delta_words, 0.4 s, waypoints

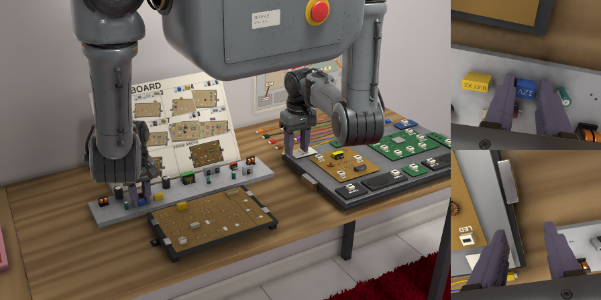R 192 747 1344, 0 100 0, -90 0 -44, 42. L -252 824 1205, 0 100 0, -89 0 -45, 26. Base. Camera 840, -1 49 87, 100 2 0

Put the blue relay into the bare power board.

R right 0 L right 1 up 4 close 26 B500500500
